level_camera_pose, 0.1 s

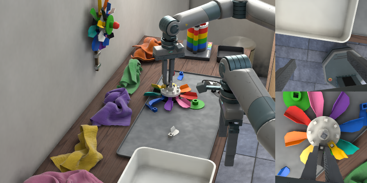R 132 982 1761, 0 100 0, -96 0 -28, 15. L 259 820 1074, 0 100 0, 3 0 100, 128. Camera 1048, 0 51 86, 100 0 0
R533746690500600500404500472015 L565705519500600500503500600128

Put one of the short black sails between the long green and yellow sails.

R533746690500600501404500472030
